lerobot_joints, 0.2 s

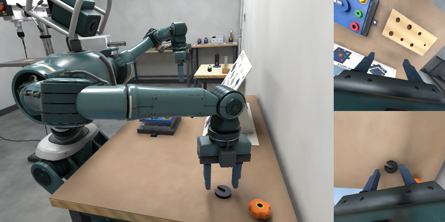R joints 103 38 -111 71 -76 82 -75, 563 -270 32, -2 0 -100, 96 27 -2, 55. L joints 134 63 -112 120 -65 96 -111, 358 269 168, 0 0 -100, -26 97 0, 80. Torso joints 277. Base. Camera 570 -701 395, -27 89 -37, 96 26 -7
{"right_j1.pos": 103.0, "right_j2.pos": 37.7, "right_j3.pos": -111.3, "right_j4.pos": 71.5, "right_j5.pos": -75.6, "right_j6.pos": 81.9, "right_j7.pos": -75.1, "right_grip.pos": 50, "left_j1.pos": 134.2, "left_j2.pos": 63.4, "left_j3.pos": -112.4, "left_j4.pos": 119.5, "left_j5.pos": -65.1, "left_j6.pos": 96.2, "left_j7.pos": -111.2, "left_grip.pos": 73, "t1.pos": 276.9, "forward.pos": 0.0, "left.pos": 0.0, "turn_left.pos": 0.0}

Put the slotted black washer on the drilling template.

{"right_j1.pos": 102.6, "right_j2.pos": 37.6, "right_j3.pos": -111.3, "right_j4.pos": 71.2, "right_j5.pos": -75.8, "right_j6.pos": 81.3, "right_j7.pos": -74.8, "right_grip.pos": 50, "left_j1.pos": 134.2, "left_j2.pos": 63.4, "left_j3.pos": -112.4, "left_j4.pos": 119.5, "left_j5.pos": -65.1, "left_j6.pos": 96.2, "left_j7.pos": -111.2, "left_grip.pos": 73, "t1.pos": 276.9, "forward.pos": -0.1, "left.pos": 0.0, "turn_left.pos": 0.0}
